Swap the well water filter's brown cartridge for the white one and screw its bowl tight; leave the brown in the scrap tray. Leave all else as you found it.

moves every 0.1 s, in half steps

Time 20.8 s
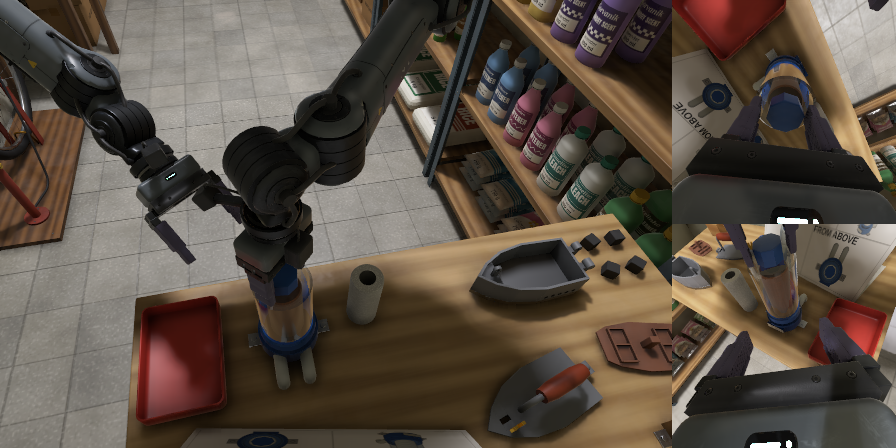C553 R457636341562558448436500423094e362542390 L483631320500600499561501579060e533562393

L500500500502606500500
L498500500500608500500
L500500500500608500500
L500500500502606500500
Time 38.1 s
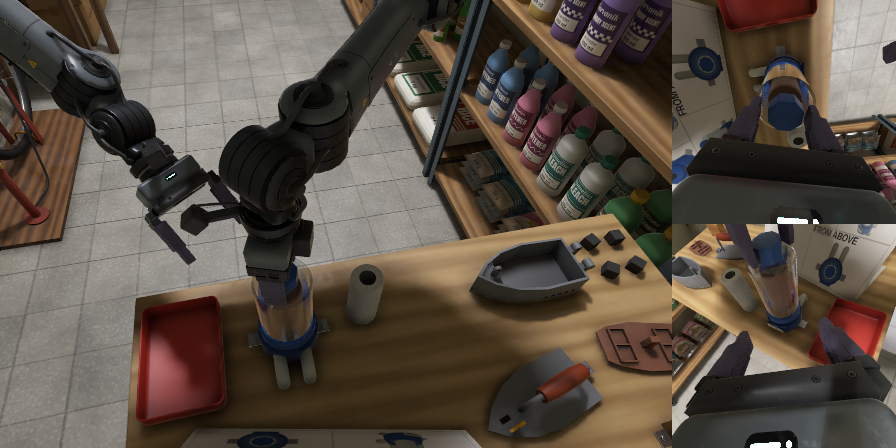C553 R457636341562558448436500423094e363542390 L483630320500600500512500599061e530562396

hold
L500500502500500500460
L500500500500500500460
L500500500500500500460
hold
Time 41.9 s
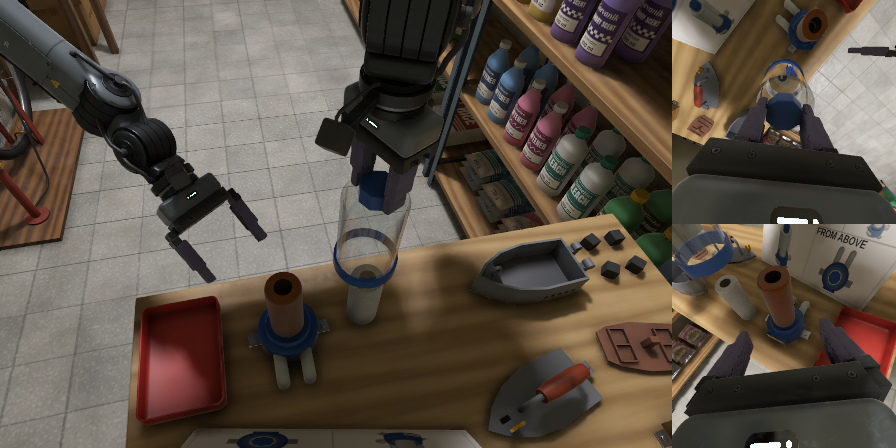C553 R465640335562558447435500424094e371549388 L514595331500600500438500578046e546566413

R564524452 L599516533e515502562
R558522453500502502500 L600516531
R552516457 L599516533
R547512462 L596516531
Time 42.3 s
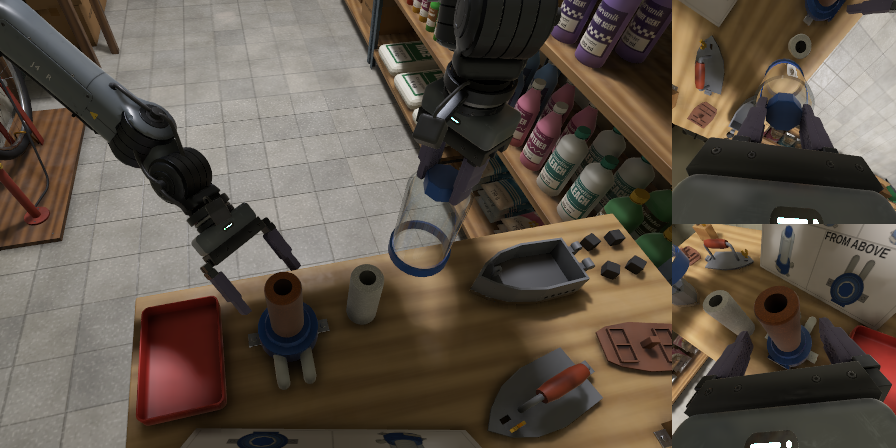C553 R480645323561558446434500425094e384557383 L539599339500600500438500578046e548566426

R538510466 L588514529
R529506472 L574512524
R521502481 L552508516
R512502489 L531504510
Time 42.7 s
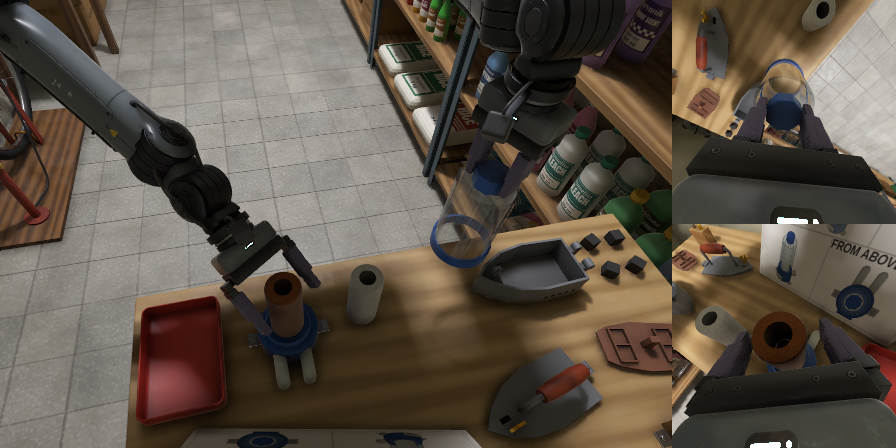C553 R487647317561558446434500425094e391559379 L554602344500600500438500578046e546565432

L513502505
hold
hold
L500498498
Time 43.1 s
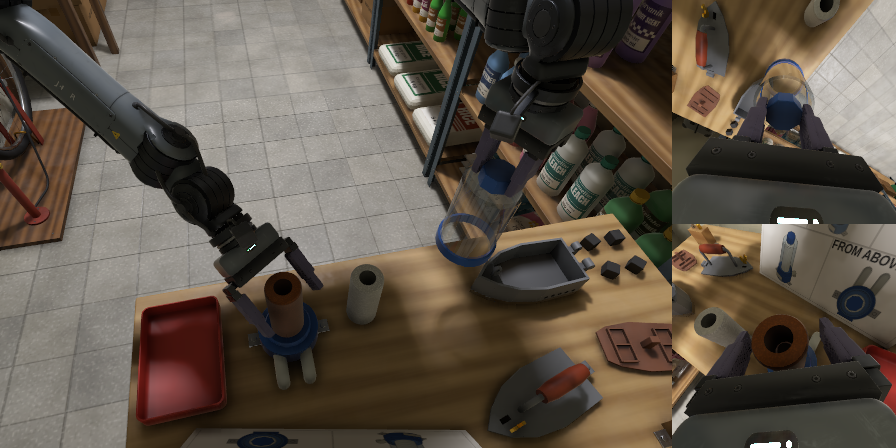C553 R488647316561559446434500425094e391560379 L557602345500600500438500578046e546565433

R500500500500500500460
R500500500500500500460
R500500500500500500460
hold
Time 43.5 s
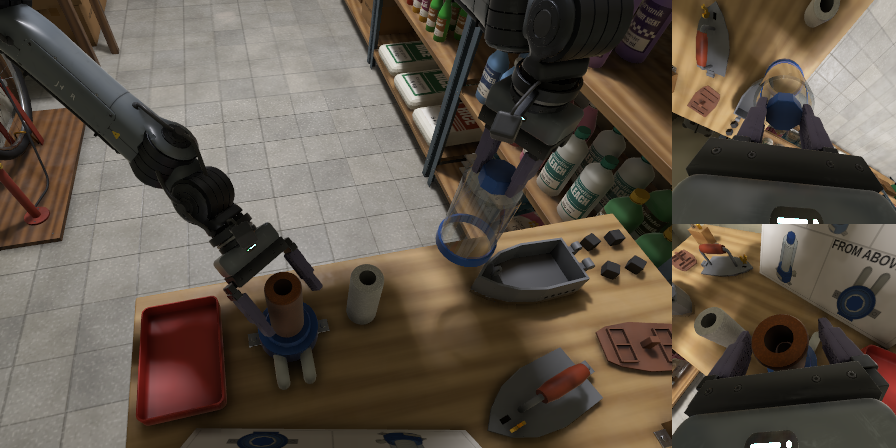C553 R488647316561559446434500425084e391560379 L557602345500600500438500578046e546565433

R500500498500500500460
R500500500500500500460
R500500500500500500460 L500498500
R500500500500500500490
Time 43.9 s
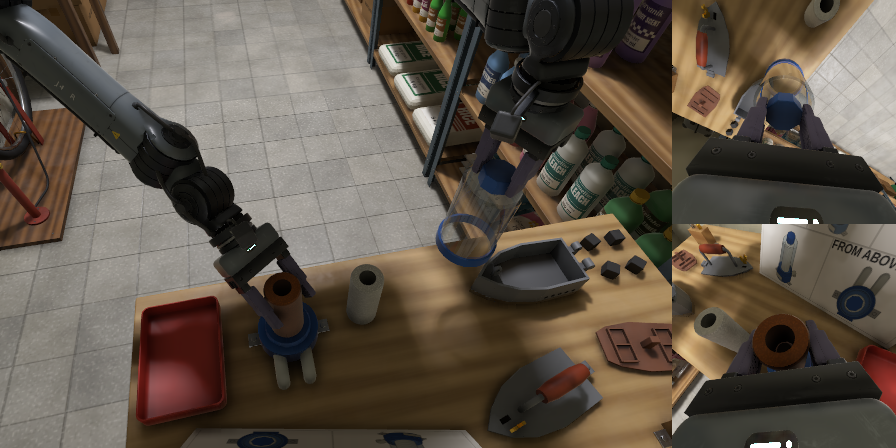C553 R488647316561559446434500425059e391560379 L557602345500600500438500578046e546565433

R500500500500500500490
R500500500500500500490
R500498500
R500492500
R502482500
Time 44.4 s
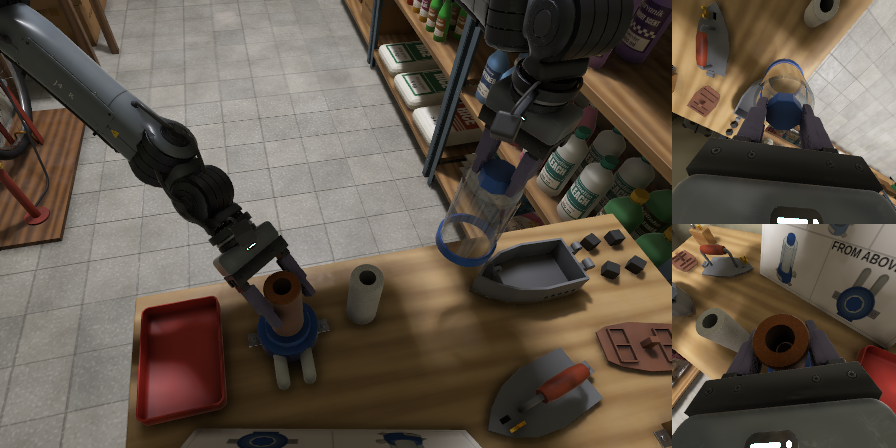C553 R488646316561559446434500425059e391559379 L557602345500600500438500578046e546565433

R500464498
R500444498
R500426500
R498414500500502500500
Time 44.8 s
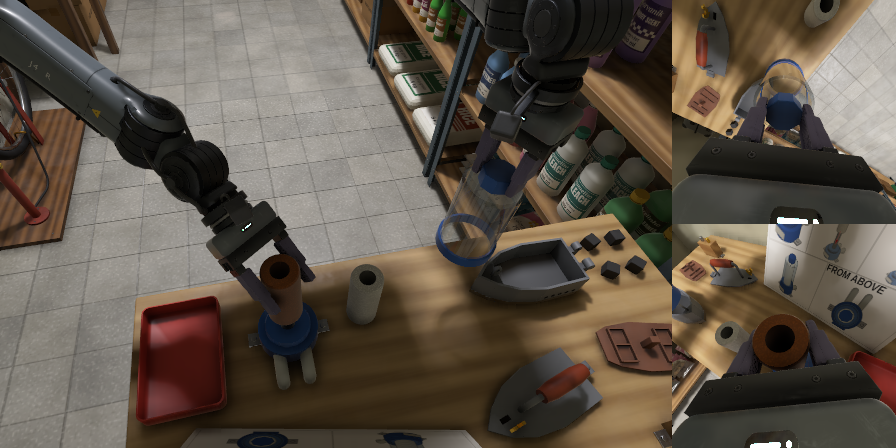C553 R488632316561559446434500425059e384556378 L557602345500600500438500578046e546565433

R491416498500504498500
R478428490500506498500
R454454483500514500500
R430480476500520500500e466480521
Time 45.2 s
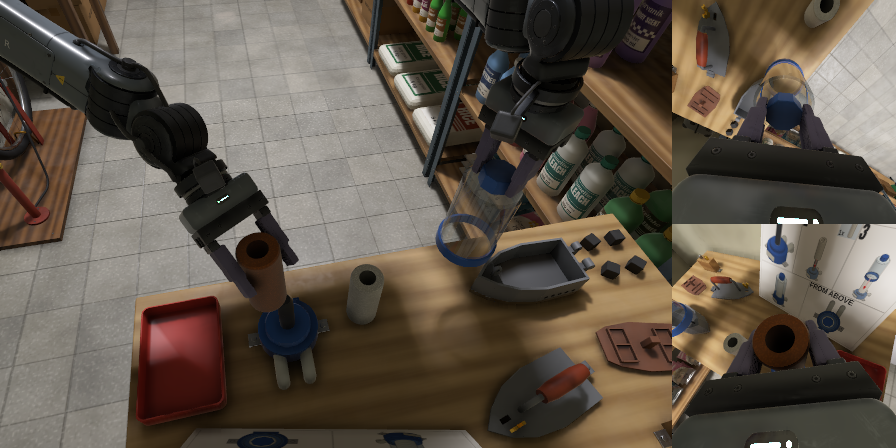C553 R480619314556559442428500431059e375551379 L557602345500600500438500578046e546565433

R413504473500526500500e468480525
R402522469500530500500e476484521
R408540470498528500500
R417554474498526500500
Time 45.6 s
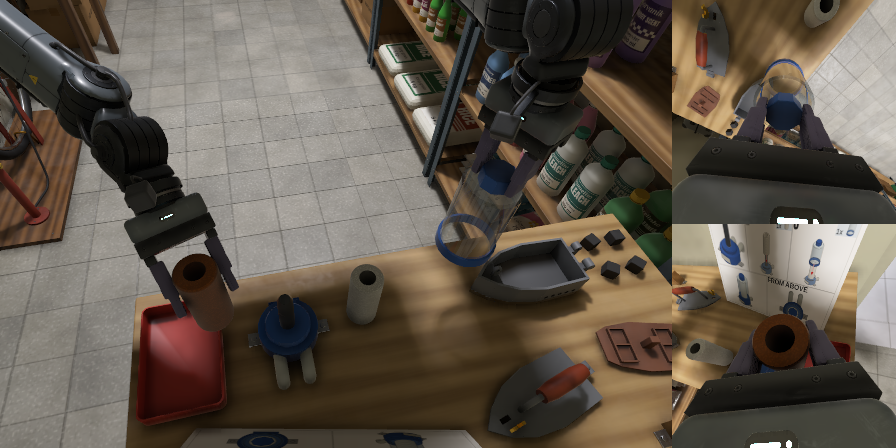C553 R459625307543558431415500447059e370547384 L557602345500600500438500578046e546565433

R428564478500526500500
R434570479500524500500
R441568481500520500500
R448560486500518500500
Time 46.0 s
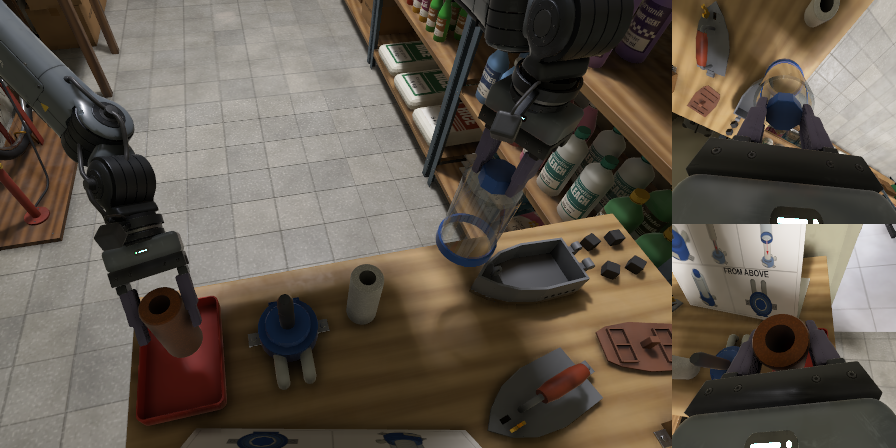C553 R445640303531558425407500462059e374551386 L557602345500600500438500578046e546565433

R461544490500514500500
R476526495500508502500
R489510496500504502500
hold
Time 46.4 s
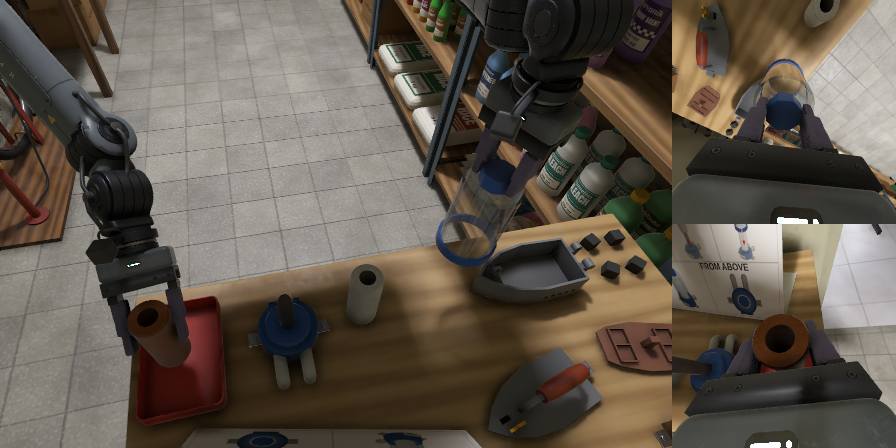C553 R441645302526558423405500467059e377553387 L557602345500600500438500578046e546565433

hold
R502500502
hold
hold
R500508500
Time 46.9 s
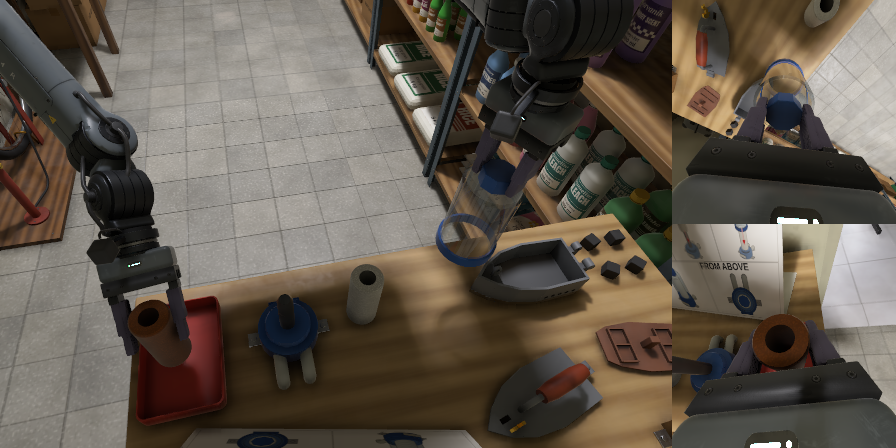C553 R441646302526558423405500467059e377553387 L557602345500600500438500578046e546565433

R500518500
R500532500
R500542502
R500542502
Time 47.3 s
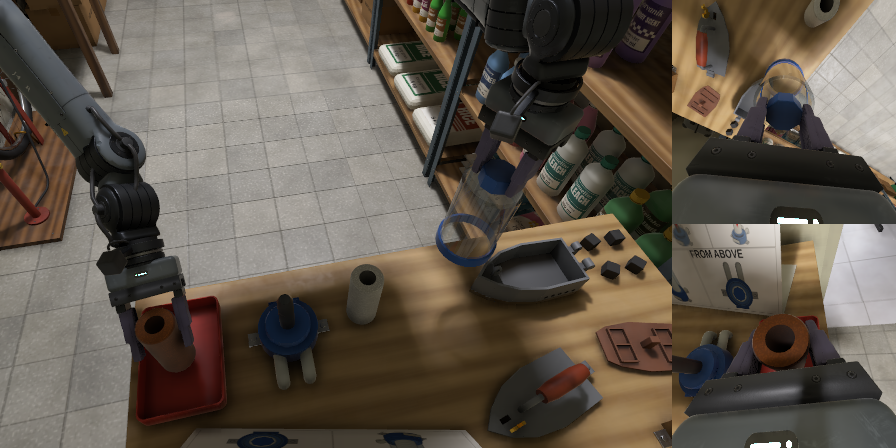C553 R441653302526558423406500467059e382556387 L557602345500600500438500578046e546565433

R500536500
R500524500
R500510500
R500504500
hold
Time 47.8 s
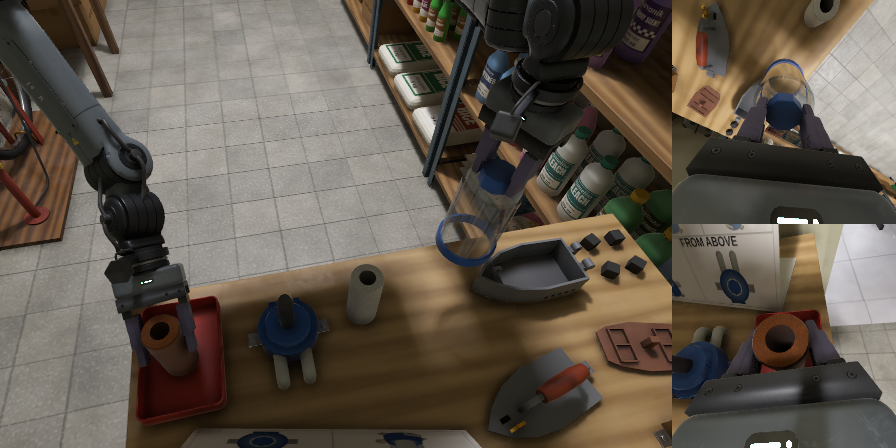C553 R441657302526558423405499467059e386558386 L557602345500600500438500578046e546565433

hold
R498502500500500498535
hold
hold
R500502500500500500500
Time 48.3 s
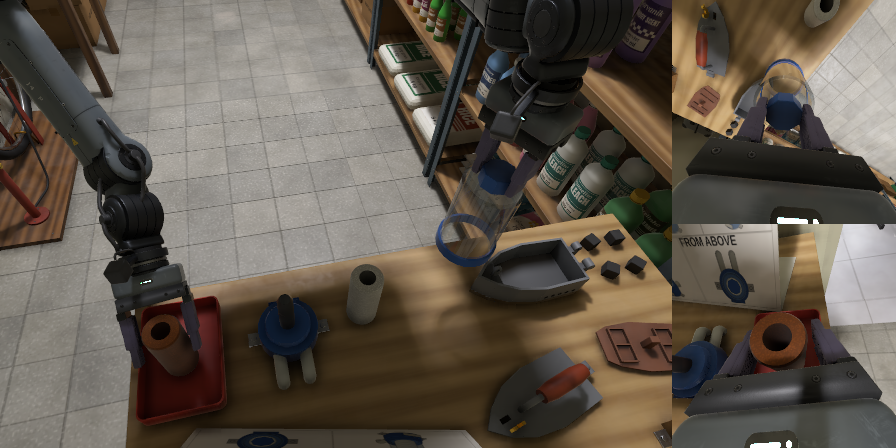C553 R441658302527558423405500467080e387558386 L557602345500600500438500578046e546565433

hold
hold
R500494502
R499482504
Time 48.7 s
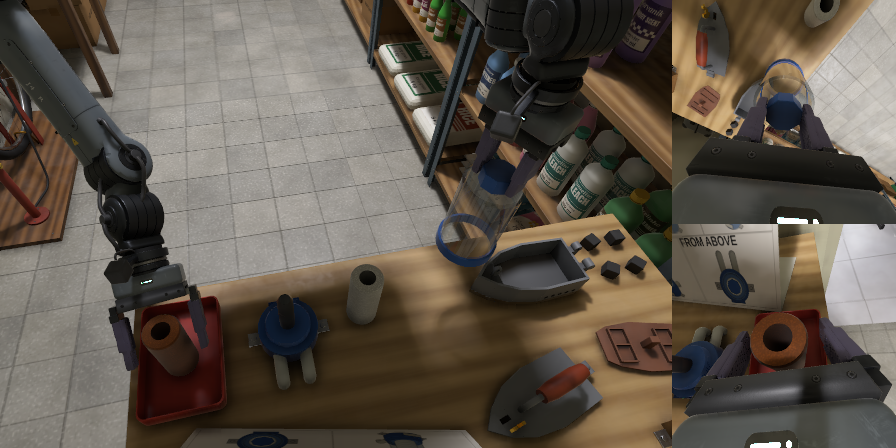C553 R441658302527558423405500467094e386558386 L557602345500600500438500578046e546565433

R496464509
R495444515
R500432522500498500500
R514428528500494500500
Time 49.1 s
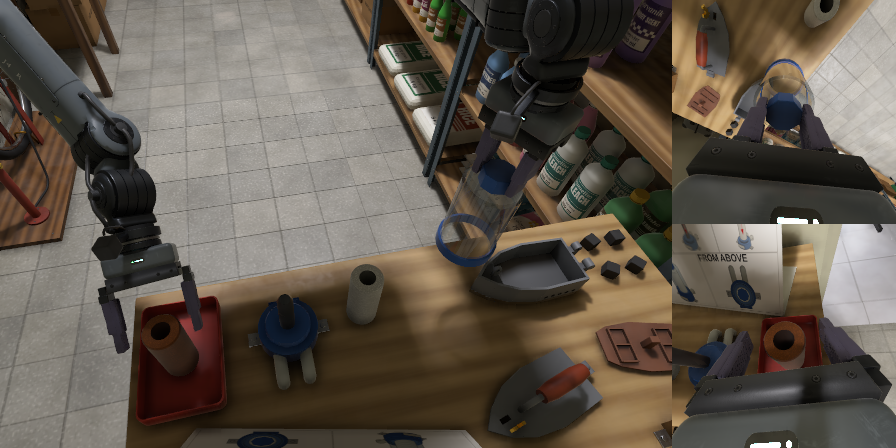C553 R440648305527558423406500467094e376553389 L557602345500600500438500578046e546565433

R535438532500488500500
R563460536498480498500
R588478539498474498500
R602490540498470498500
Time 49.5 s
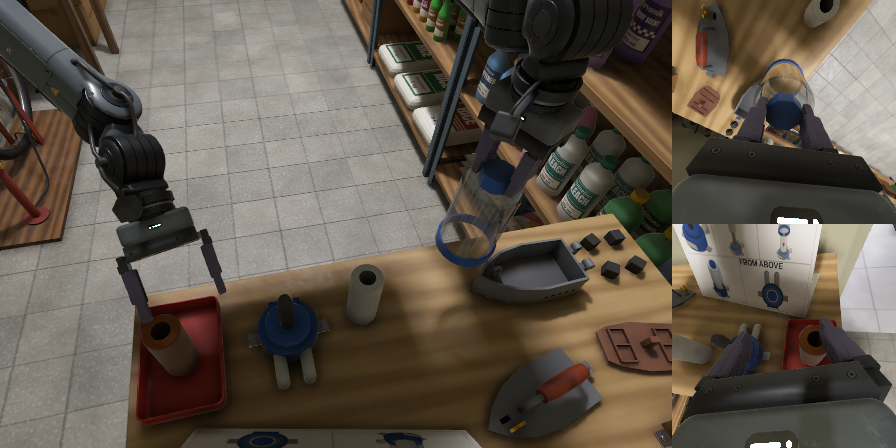C553 R453636314537558428411500454094e372550389 L557602345500600500438500578046e546565433

R606496541498468498500
R607500545500468498500
R607498545500468498500
R607498545500468498500
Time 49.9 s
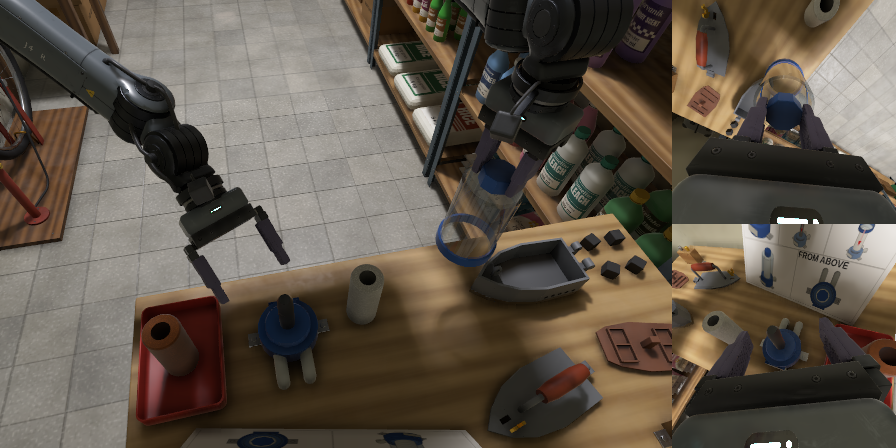C553 R477636324554557438425500434094e379554387 L557602345500600500438500578046e546565433

R606500541500468498500e542522487
R601502536498472498500
R593510526498480500500
R586516511500486500500
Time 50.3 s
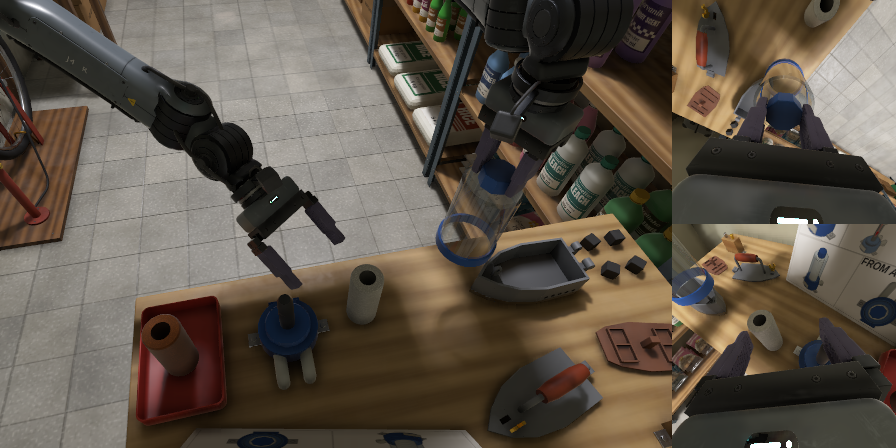C553 R499637331566556450440499420094e390560384 L557602345500600500438500578046e546565433

R578520502
R564522495e561516477
R548520496e547510472
R529512492e531506483
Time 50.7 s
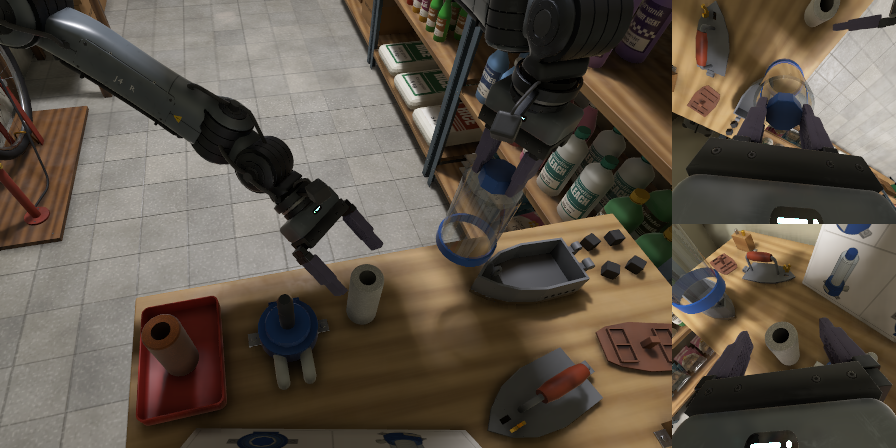C553 R514641331568555452442500418094e403563379 L557602345500600500438500578046e546565433

R514506497e518502496
R504504501e506500499
R502500500500498500500
hold
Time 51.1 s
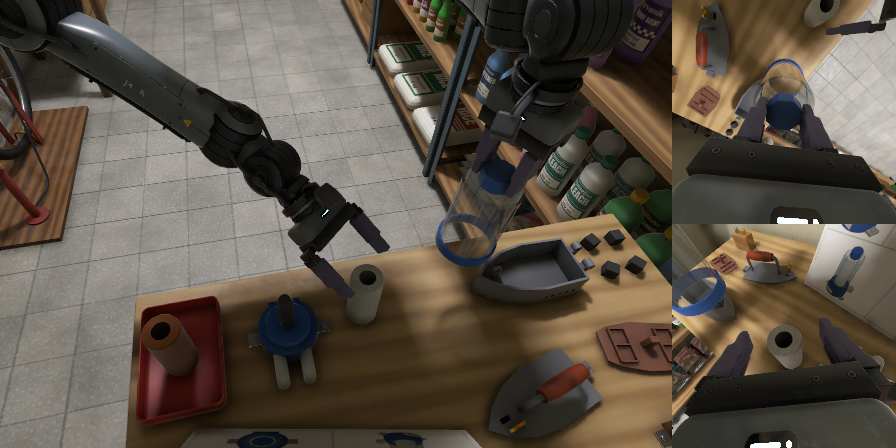C553 R516642331568556452443500418094e406564378 L557602345500600500438500578046e546565433

hold
hold
R502506500
R505514497
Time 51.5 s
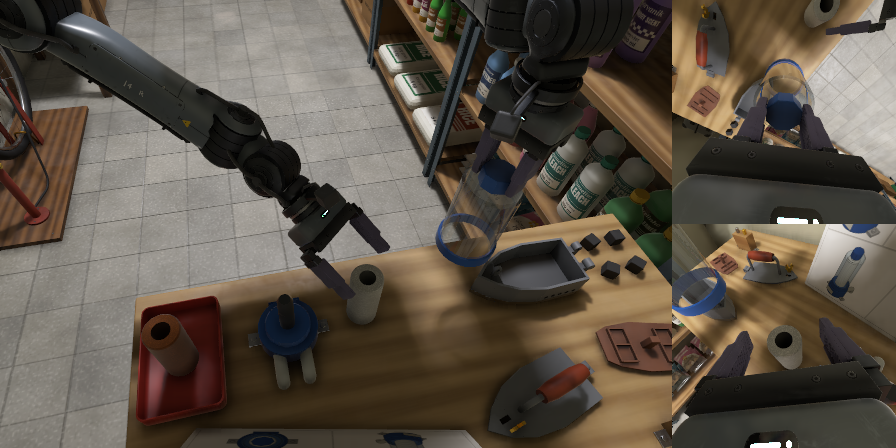C553 R516643331568556452443500418094e406564378 L557602345500600500438500578046e546565433

R511526496
R515536493e538504484
R516544491e545504483
R516546491e553504491
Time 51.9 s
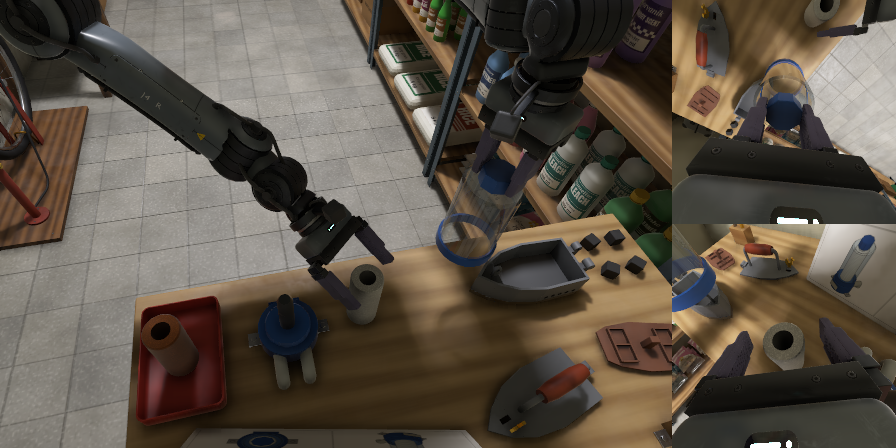C553 R519650329568555452443500418094e414565376 L557602345500600500438500578046e546565433

R515542495
R511532494
R507520494
R504512497
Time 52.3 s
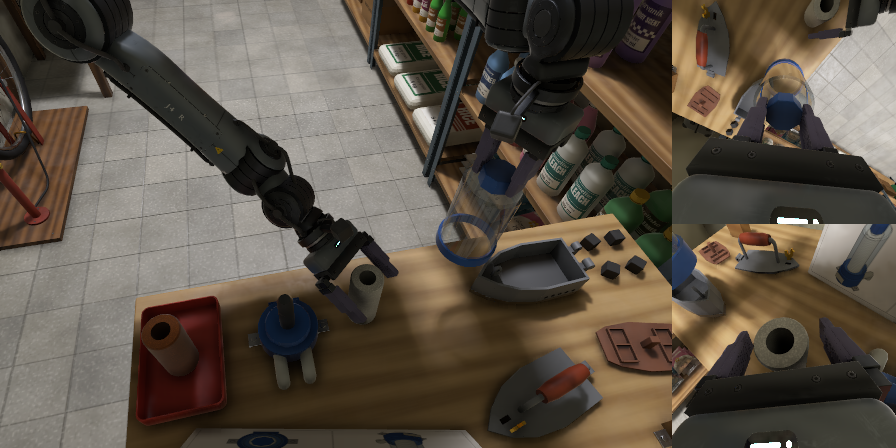C553 R522657328568555452443500418094e423565375 L557602345500600500438500578046e546565433

hold
hold
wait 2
R500500500500500500460
R500500500500500500460
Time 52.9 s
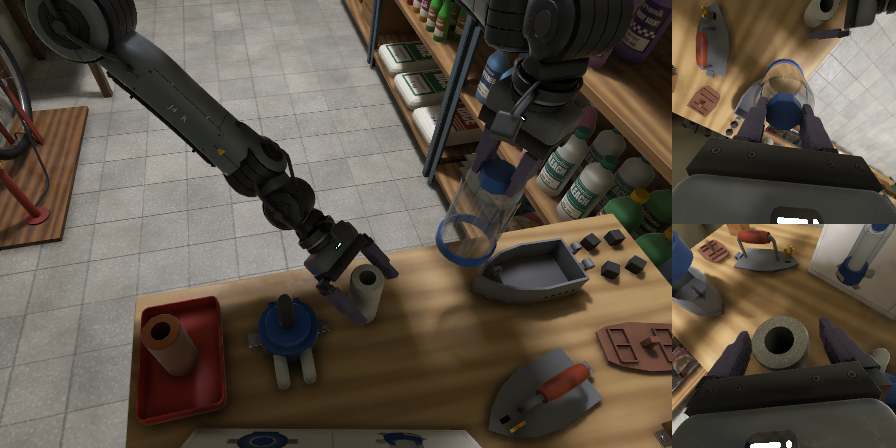C553 R522658328568556452443500418094e424565375 L557602345500600500438500578046e546565433

R500500500500500500460
hold
R500500500500500500460
R500500500500500500460
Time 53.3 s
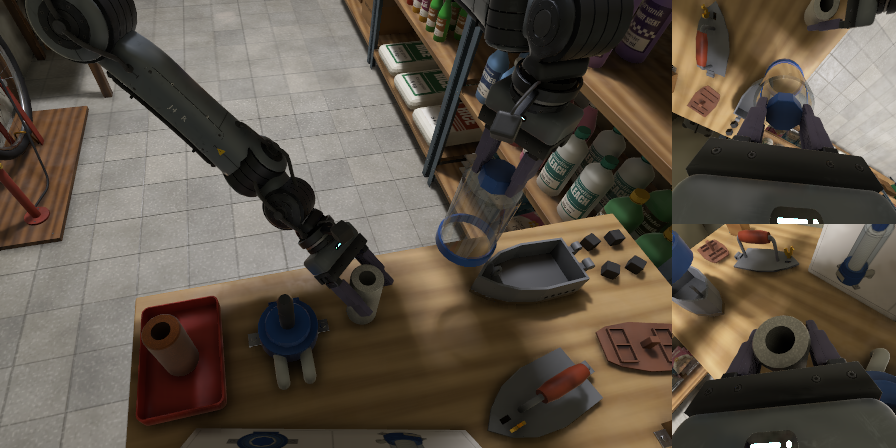C553 R522658328568556452443500418059e424565375 L557602345500600500438500578046e546565433

R500500500500500500460
R500500500500500500490
R500494500500500500490
R500486500500500500490
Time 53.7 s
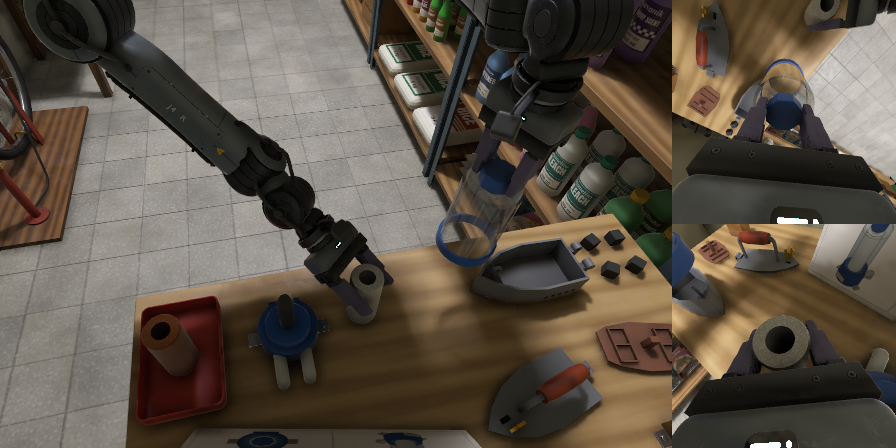C553 R522658328568556452443500418059e423565375 L557602345500600500438500578046e546565433

R500468500
R500444500
R498426498
R493416495
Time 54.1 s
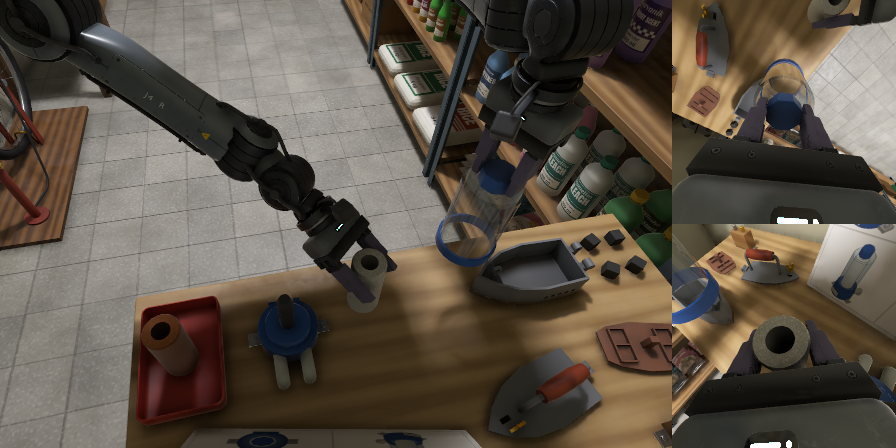C553 R521644328568556453443500418059e413564374 L557602345500600500438500578046e546565433

R482414491500502498500
R465416487500504498500
R447426482500506500500
R432436475500506500500e425476501
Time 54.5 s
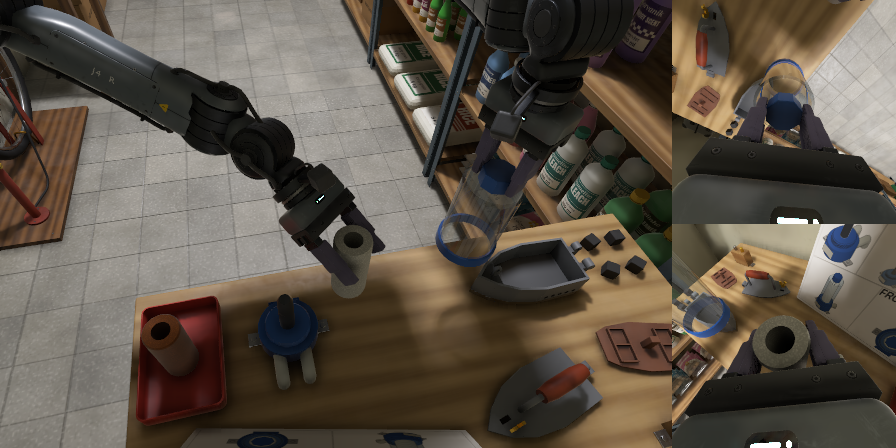C553 R512626325566556450440500420059e398560372 L557602345500600500438500578046e546565433

R425454473500508498500e427474503
R421472473500508498500e434472499
R425488473500508500500
R434500475500506500500
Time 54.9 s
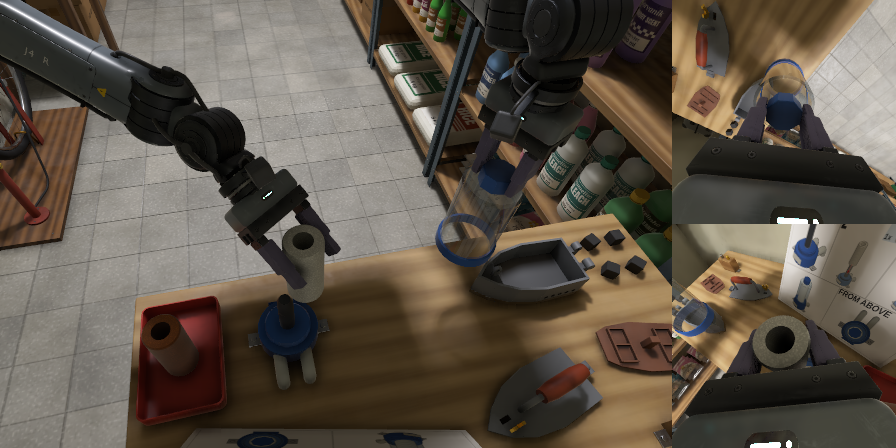C553 R497621319564556447436500423059e383554372 L557602345500600500438500578046e546565433

R447506482500506500500
R465506489
R482504493
hold
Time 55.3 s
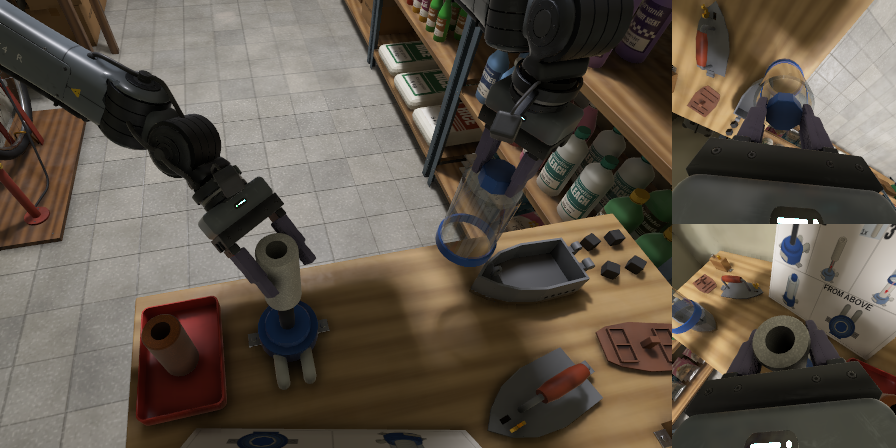C553 R488622316562556445434500425059e378551372 L557602345500600500438500578046e546565433

hold
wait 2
R500502500
R502508500
R502514500
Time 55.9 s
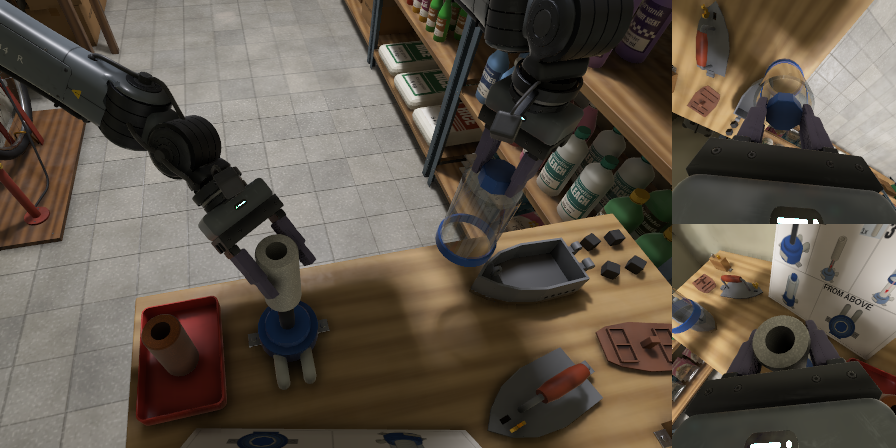C553 R488623316562556445434500425059e378551372 L557602345500600500438500578046e546565433

R502520500
R500532500
R500542500
R500550500
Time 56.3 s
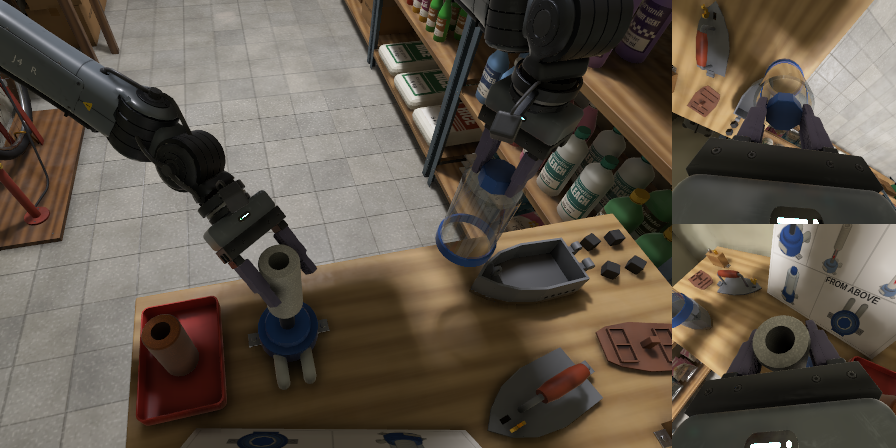C553 R488630316563556445434500425059e381553372 L557602345500600500438500578046e546565433

R500556500
R500558500
R500554500
R500542500
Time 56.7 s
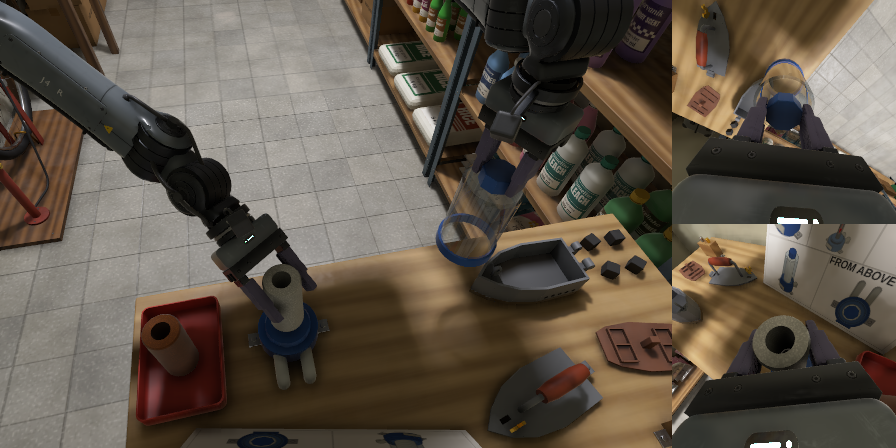C553 R488642316563556445434500425059e388557373 L557602345500600500438500578046e546565433

R500530502
R500518502
R500508500
hold
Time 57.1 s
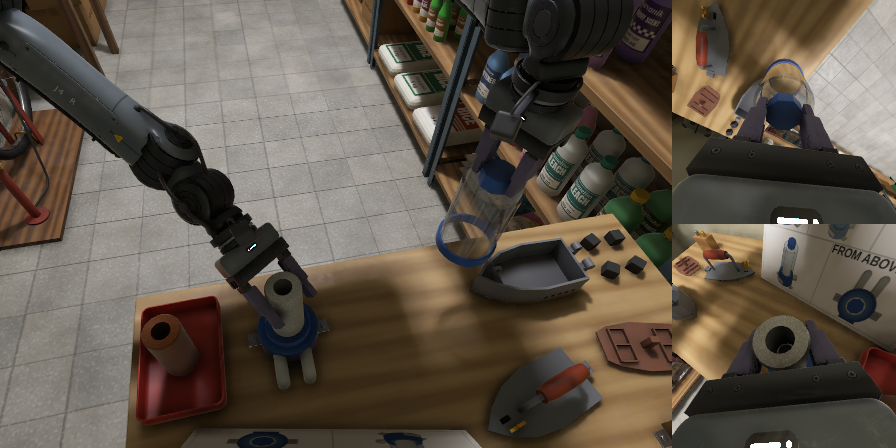C553 R489647316562556445434500425059e391558374 L557602345500600500438500578046e546565433

hold
R500504500500500500535
hold
hold
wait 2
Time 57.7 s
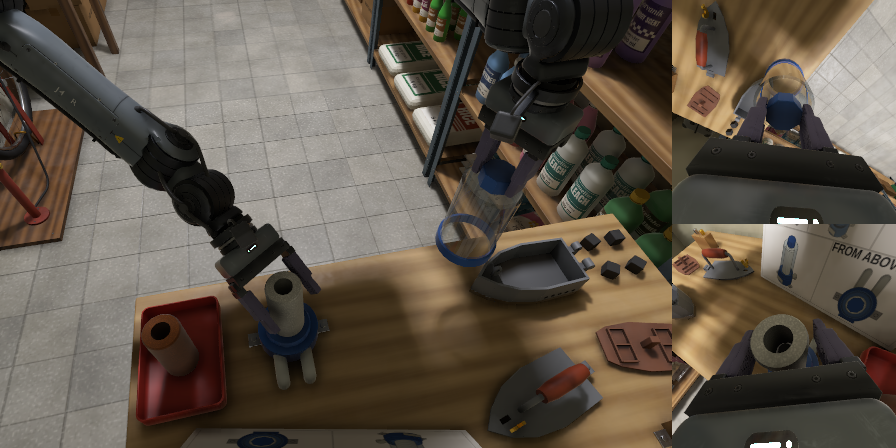C553 R488647316562556445434500425084e391559374 L557602345500600500438500578046e546565433

hold
hold
hold
R495498503 L493498497
R489494508 L485496495
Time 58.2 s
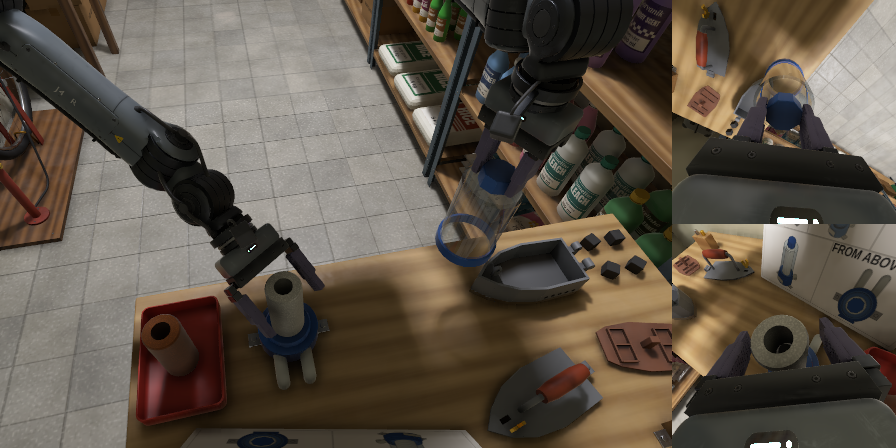C553 R488647316562556445434500425094e391558374 L557602345500600500438500578046e546565433

R478488521 L465492489
R462482532 L443488479
R449474541 L421486473
R440466547 L406484468
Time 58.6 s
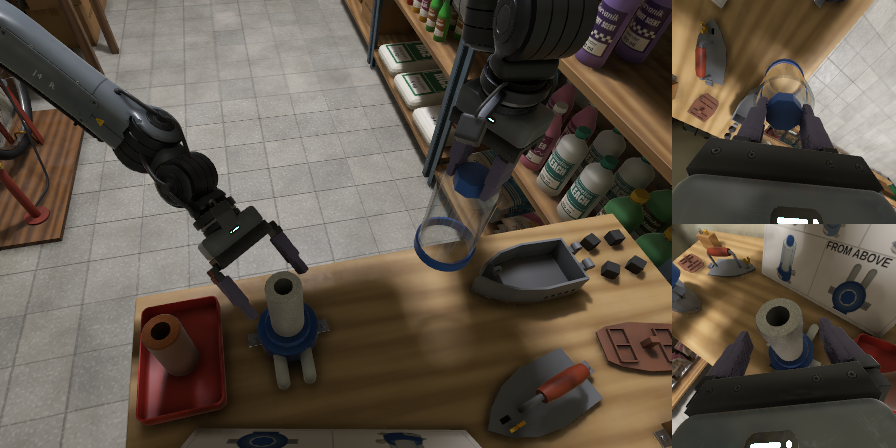C553 R480643323562556445434500425094e382555377 L545600341500600500438500578046e549566428

R437458550500500500500 L401482467
R436452546 L399480468e485502448
R435448544500500500500 L397480466
R435448544500500502500 L399482466
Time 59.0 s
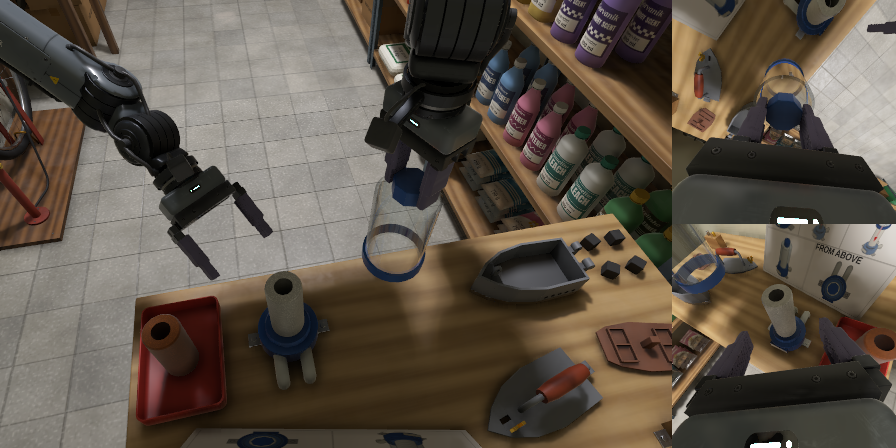C553 R466633334562557445434500425094e366544381 L522596333501600500438500578046e547566416

R435448544 L401484465
R436448546502500502500 L404486469
R439452543 L408488470
R446458538 L414492471
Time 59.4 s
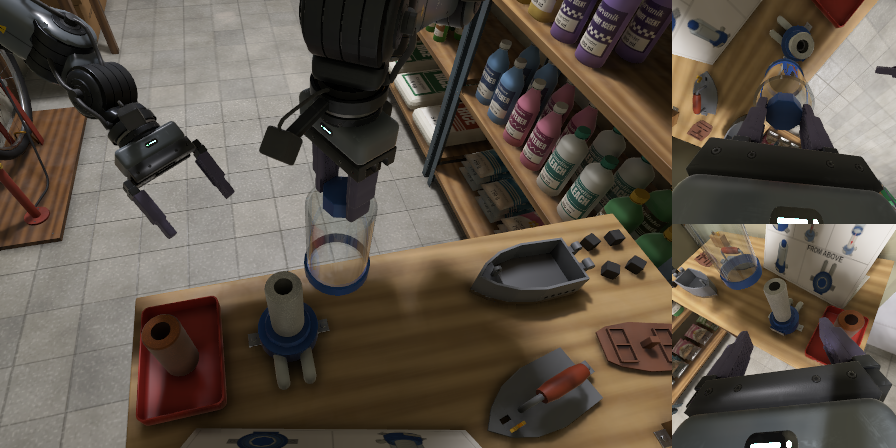C553 R452621344561558446434500425094e354530383 L501594326500600500438500578046e540565403

R459466529500500500500 L423498475
R473478518 L432506479
R486488509 L447518482
L467534488
